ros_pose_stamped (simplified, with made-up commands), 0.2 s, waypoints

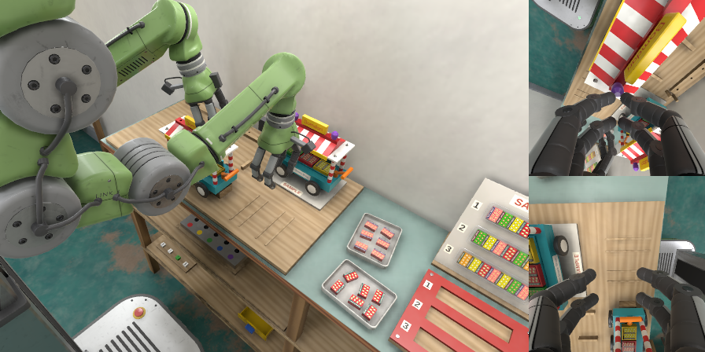R 462 -221 168, 0 1 -100, -100 -3 0, 51, tips 19 -33 146, 18 33 147, -18 34 147, -18 -33 147. L 435 -57 232, 16 -26 -95, 85 52 0, 5, tips 18 12 146, 18 -10 147, -18 -8 147, -18 9 147. Base. Camera -24 -585 732, 56 46 -69, 66 -75 4
right_pose: {position: {x: 0.4623, y: -0.2208, z: 0.1683}, orientation: {x: -0.716, y: 0.698, z: 0.003, w: 0.004}}
right_gripper: {position: 0.0509}
right_thumb: {thumb_x: 0.0186, thumb_y: -0.0335, thumb_z: 0.1461}
right_index: {index_x: 0.0184, index_y: 0.0334, index_z: 0.1468}
right_middle: {middle_x: -0.0184, middle_y: 0.0335, middle_z: 0.1467}
right_ring: {ring_x: -0.0184, ring_y: -0.0334, ring_z: 0.1467}
left_pose: {position: {x: 0.4355, y: -0.0573, z: 0.2318}, orientation: {x: 0.481, y: 0.863, z: -0.077, w: 0.136}}
left_gripper: {position: 0.0051}
left_thumb: {thumb_x: 0.0184, thumb_y: 0.0115, thumb_z: 0.1462}
left_index: {index_x: 0.0184, index_y: -0.0096, index_z: 0.1466}
left_middle: {middle_x: -0.0184, middle_y: -0.0078, middle_z: 0.1466}
left_ring: {ring_x: -0.0184, ring_y: 0.0095, ring_z: 0.1467}
base: {forward: 0.0000, left: 0.0000, turn_left: 0.000}

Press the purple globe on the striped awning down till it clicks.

right_pose: {position: {x: 0.4626, y: -0.2213, z: 0.1676}, orientation: {x: -0.716, y: 0.698, z: 0.004, w: 0.004}}
right_gripper: {position: 0.0505}
right_thumb: {thumb_x: 0.0186, thumb_y: -0.0333, thumb_z: 0.1461}
right_index: {index_x: 0.0184, index_y: 0.0331, index_z: 0.1468}
right_middle: {middle_x: -0.0184, middle_y: 0.0332, middle_z: 0.1467}
right_ring: {ring_x: -0.0184, ring_y: -0.0331, ring_z: 0.1467}
left_pose: {position: {x: 0.4355, y: -0.0573, z: 0.2258}, orientation: {x: 0.481, y: 0.862, z: -0.083, w: 0.140}}
left_gripper: {position: 0.0000}
left_thumb: {thumb_x: 0.0184, thumb_y: 0.0075, thumb_z: 0.1462}
left_index: {index_x: 0.0184, index_y: -0.0046, index_z: 0.1466}
left_middle: {middle_x: -0.0184, middle_y: -0.0039, middle_z: 0.1464}
left_ring: {ring_x: -0.0184, ring_y: 0.0045, ring_z: 0.1467}
base: {forward: 0.0003, left: 0.0005, turn_left: 0.000}
